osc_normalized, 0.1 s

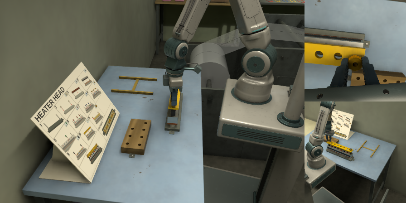R 362 154 141, 0 0 -100, -36 93 0, 24. Base. Camera 162 1023 702, 27 -80 -54, -95 -32 -1

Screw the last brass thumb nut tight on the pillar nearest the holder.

[0.002, 0.001, -0.011, 0.000, 0.000, 0.000, 0.63, 0.000, 0.000, 0.000]
